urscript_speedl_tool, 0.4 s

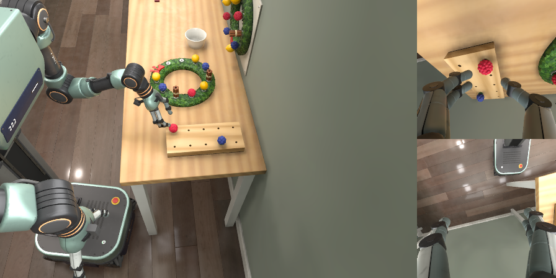R -230 706 177, 0 100 0, 8 0 100, 126, tips 0 -75 146, 12 74 147, -12 74 147. L -110 932 737, 48 87 -9, 18 0 98, 50, tips 0 34 145, 12 -32 146, -12 -33 147. Base. Camera 1048, 5 82 57, 100 -6 0

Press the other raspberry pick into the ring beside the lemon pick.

speedl(in_tool([0.000, 0.000, 0.000, 0.00, 0.00, 0.00]), a=5) # right
rq_move(0) # right
set_thumb([0.000, 0.000, 0.000]) # right
set_index([0.000, 0.000, 0.000]) # right
set_middle([0.000, 0.000, 0.000]) # right
speedl(in_tool([0.019, 0.000, 0.103, 0.00, 0.00, 0.00]), a=5) # left
rq_move(154) # left
set_thumb([0.000, 0.000, 0.000]) # left
set_index([0.000, 0.000, 0.000]) # left
set_middle([0.000, 0.000, 0.000]) # left
set_base([0.000, 0.000, 0.000])
